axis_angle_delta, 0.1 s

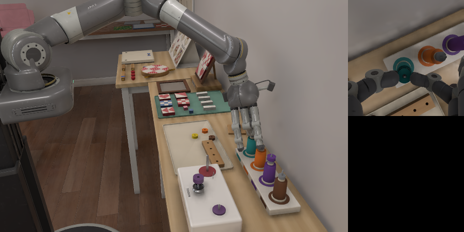R 724 -215 966, 24 -22 -94, -60 -80 4, 16, tips 0 -23 158, 30 102 174, 0 16 160, -30 95 176. Base. Camera 240 -997 1485, 23 86 -46, 96 -28 -4

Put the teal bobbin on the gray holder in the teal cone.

position: 0.0 0.0 -0.1; gripper: 0.1; thumb: 0.0 0.4 -0.2; index: 0.0 0.3 -0.2; middle: 0.0 -0.6 -0.3; ring: 0.0 0.0 0.1
base: 0.0 0.0 0.0
